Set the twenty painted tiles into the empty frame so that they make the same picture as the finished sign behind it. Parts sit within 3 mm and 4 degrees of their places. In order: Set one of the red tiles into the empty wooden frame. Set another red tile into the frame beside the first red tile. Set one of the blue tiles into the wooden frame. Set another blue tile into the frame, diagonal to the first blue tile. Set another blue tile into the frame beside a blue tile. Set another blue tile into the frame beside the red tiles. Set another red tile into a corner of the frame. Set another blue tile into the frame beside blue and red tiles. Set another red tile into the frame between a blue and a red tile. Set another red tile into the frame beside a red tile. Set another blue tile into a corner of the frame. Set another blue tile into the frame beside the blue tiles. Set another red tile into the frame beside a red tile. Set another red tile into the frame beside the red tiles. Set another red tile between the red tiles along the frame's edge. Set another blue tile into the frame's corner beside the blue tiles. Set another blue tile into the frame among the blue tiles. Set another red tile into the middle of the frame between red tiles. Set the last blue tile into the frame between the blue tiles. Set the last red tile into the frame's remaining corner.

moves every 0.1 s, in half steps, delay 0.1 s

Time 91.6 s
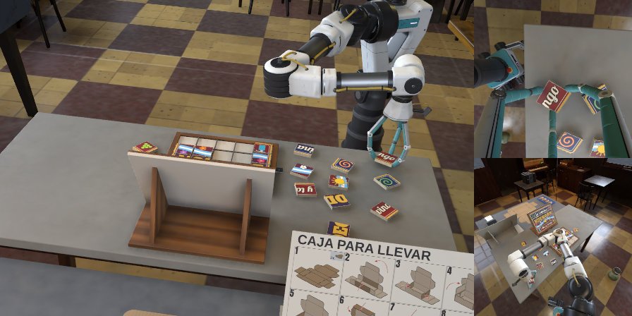C533 R631725617500600500444500417055t500470698i531517699m469517699e544665621

R394456513500560500500
R367472516500574500500
R349486518500582500500
R342492519500588500500
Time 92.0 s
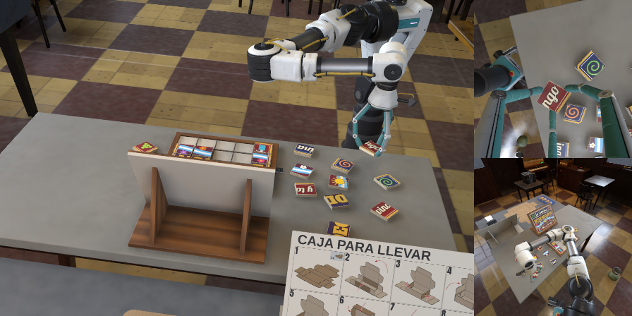C533 R616718619500600500422500437055t500470698i531518699m469517699e529657634

R341494518499590502500e403412691
R341494518501590503500t500505499i480495496m520495496
R341496518501588503500
R341496518499588502500
